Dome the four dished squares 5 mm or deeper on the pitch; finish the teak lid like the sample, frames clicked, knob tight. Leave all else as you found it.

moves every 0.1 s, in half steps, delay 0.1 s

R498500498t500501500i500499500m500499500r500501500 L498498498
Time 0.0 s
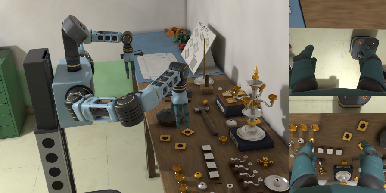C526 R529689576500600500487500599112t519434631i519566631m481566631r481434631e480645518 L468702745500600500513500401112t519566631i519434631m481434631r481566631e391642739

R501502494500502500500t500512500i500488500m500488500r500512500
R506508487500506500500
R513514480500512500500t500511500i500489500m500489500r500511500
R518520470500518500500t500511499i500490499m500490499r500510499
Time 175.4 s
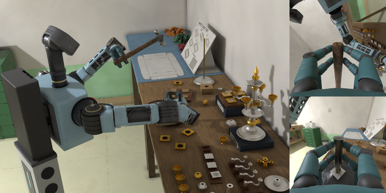C526 R523702652462501593593497538014t519486631i519517630m481516630r481485630e513663542 L463644645519502402543590510019t518518630i519483630m481484630r481518631e393688686

L518638501493500548500e484532484
R499504496 L473384490508500457500m500544463e508474513
L443198488520498388500t501468483i500544466m500546462e540424532
R499502496 L435168487520500374500i500546464m500542465r500449459e569406528
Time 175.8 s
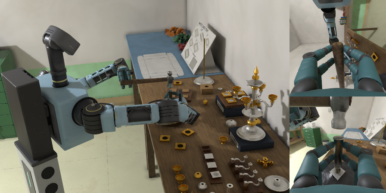C526 R523702652462501593593497538014t519486631i519517630m481516630r481485630e513663542 L468667646518501402514599504019t519518630i519483630m481487629r481521631e388697682

L469366492508500445500e531466508
L514606500493500535500e477536489
L553800510483500609500t499469483i500545465m500545462e448584470
L559838510481500622500e467578463
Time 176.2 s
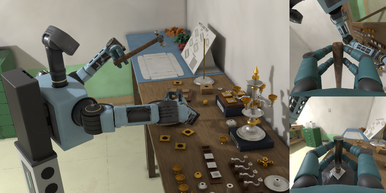C526 R523702652462501593593497538014t519486631i519517630m481516630r481485630e513663542 L465651645519502402535593508019t519518630i519483630m481484630r481519630e393689685

R500504498 L518638501493500550500e484530486
L473382490508500457500m500544464r500451460e508474513
R499502496 L443198488520498388500m500546462e540426532
L437168487520500374500t500470484i500546464m500542465e569406528
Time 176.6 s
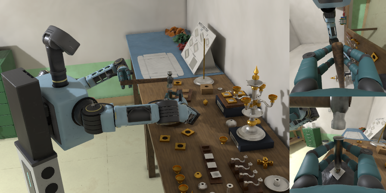C526 R523703652462501593593498538014t519486631i519517630m481516630r481485630e513663542 L468667646518501402514599504019t519518630i519482630m481486629r481521631e388697682

L469366492508500445500e529466510
L514606500493500535500e475536488
L553798510483500607500t500469483i500545465m500545463e450584471
L559838510481500622500e467578463
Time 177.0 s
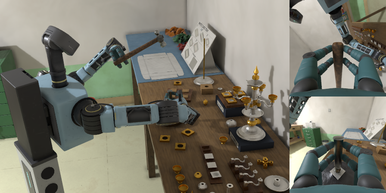C526 R523702652462501593593497538014t519486631i519517630m481516630r481485630e513663542 L465651645519502402535593508019t519518630i519483630m481484630r481519630e392689685

L518638501493500550500e484530486
L473384490508500457500e508474513
Rr500542468 L443198488520500390500e540426532
L435166487520500376500t499471484i500547463m500542465e569406528
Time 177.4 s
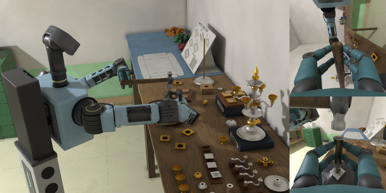C526 R523703652462501593593498538014t519486631i519517630m481516630r481485630e513663542 L468667646519501402514599504019t519517630i519482630m481486629r481521631e388697682

L469366492508500445500e529466508
L514606500493500535500e475536488
R498504498 L553800510483500607500i500545465m500545464r500451460e448584470
R500506500 L559838510481500622500e467580463
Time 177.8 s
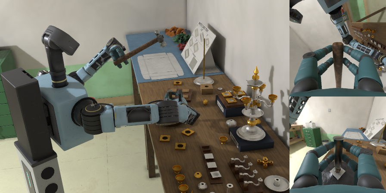C526 R523703652462501593593497538014t519486631i519517630m481516630r481485630e513663542 L465651645519502402535593508019t518518630i519483630m481484630r481519630e392689685

L518636501493500550500e484530486
R499504496 L473382490508500457500e508474513
R499502496 L443198488520500390500t501469483m500546462r500453460e540426532
L437168487522500374500t500471484i500547463m500542465e569406528
